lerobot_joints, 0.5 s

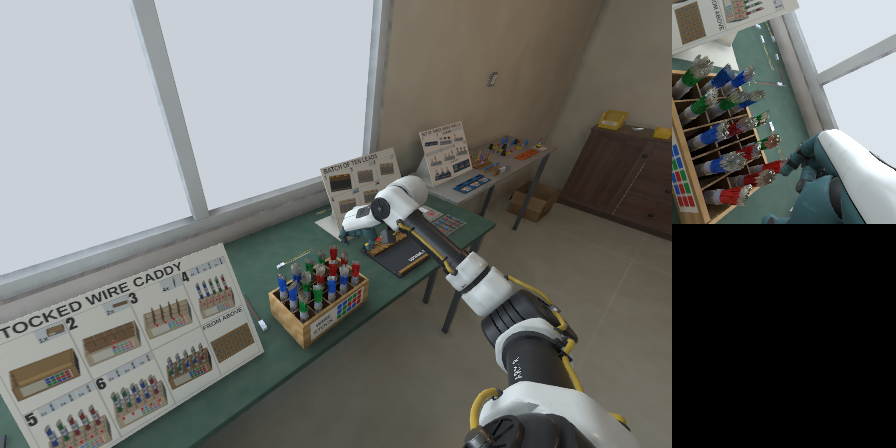R joints 21 61 96 67 -71 -33, 508 -515 999, 17 -26 -95, 84 55 0, 28, tips 15 17 124, 15 77 125, 6 43 74, -10 40 66, -22 38 59. Torso joints 349. Base. Head -40 32. Camera 77 -64 1470, 63 -55 -55, -64 -76 2
{"j1.pos": 20.5, "j2.pos": 61.1, "j3.pos": 96.2, "j4.pos": 66.5, "j5.pos": -70.9, "j6.pos": -33.4, "grip.pos": 29, "thumb_x.pos": 15.2, "thumb_y.pos": 17.0, "thumb_z.pos": 124.3, "index_x.pos": 15.2, "index_y.pos": 77.0, "index_z.pos": 125.5, "middle_x.pos": 6.1, "middle_y.pos": 43.3, "middle_z.pos": 74.1, "ring_x.pos": -9.8, "ring_y.pos": 40.1, "ring_z.pos": 65.7, "little_x.pos": -21.6, "little_y.pos": 38.5, "little_z.pos": 59.1, "t1.pos": 349.1, "forward.pos": 0.0, "left.pos": 0.0, "turn_left.pos": 0.0, "pan.pos": -40.1, "tilt.pos": 31.6}

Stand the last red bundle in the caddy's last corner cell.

{"j1.pos": 23.3, "j2.pos": 62.0, "j3.pos": 96.7, "j4.pos": 67.5, "j5.pos": -73.9, "j6.pos": -32.5, "grip.pos": 29, "thumb_x.pos": 15.4, "thumb_y.pos": 17.5, "thumb_z.pos": 124.2, "index_x.pos": 15.2, "index_y.pos": 76.6, "index_z.pos": 125.4, "middle_x.pos": 5.8, "middle_y.pos": 43.2, "middle_z.pos": 74.0, "ring_x.pos": -9.9, "ring_y.pos": 40.0, "ring_z.pos": 65.4, "little_x.pos": -21.1, "little_y.pos": 38.6, "little_z.pos": 58.6, "t1.pos": 349.1, "forward.pos": 0.1, "left.pos": 0.1, "turn_left.pos": 0.0, "pan.pos": -40.0, "tilt.pos": 31.6}
